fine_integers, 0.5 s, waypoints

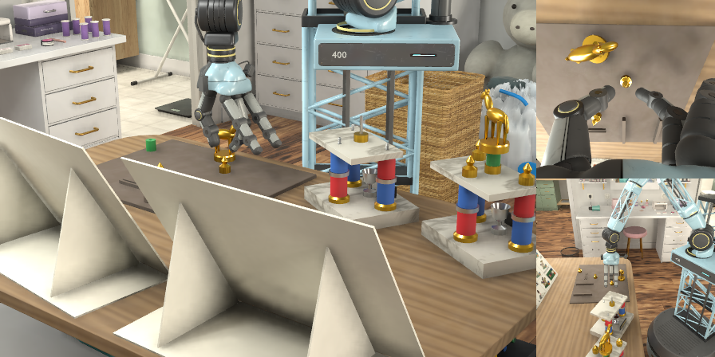R 514 -296 83, 1 0 -100, 57 82 0, 34, tips 0 -30 176, 30 122 159, 0 27 178, -30 122 159. Camera 2351 1 659, -94 -10 -34, -10 99 -2
51392,-29596,8267,9431,29893,4,3422,0,-3006,17573,3034,12245,15905,0,2746,17810,-3034,12231,15917

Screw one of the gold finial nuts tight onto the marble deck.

51598,-29684,4379,9429,29893,5,3425,0,-2957,17560,3034,12561,15593,0,2719,17830,-3034,12493,15664
